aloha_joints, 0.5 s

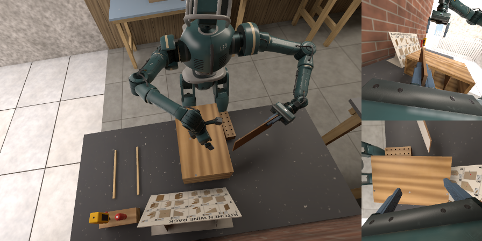R joints 110 27 -100 72 -58 86 -60, 535 -103 325, -7 29 -95, 97 24 1, 108. L joints 45 75 -63 101 -3 42 -110, 477 224 246, 39 -92 -5, -92 -39 -3, 5. Torso joints 426. Base. Camera 866 -195 1105, -49 -1 -87, 12 99 -8
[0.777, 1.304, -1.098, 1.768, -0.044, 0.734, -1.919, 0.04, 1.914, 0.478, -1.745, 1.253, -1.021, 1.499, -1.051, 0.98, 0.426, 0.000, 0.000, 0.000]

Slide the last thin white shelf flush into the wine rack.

[0.773, 1.306, -1.096, 1.769, -0.037, 0.737, -1.926, 0.00, 1.915, 0.478, -1.745, 1.255, -1.021, 1.498, -1.049, 0.98, 0.426, -0.006, 0.050, -0.072]
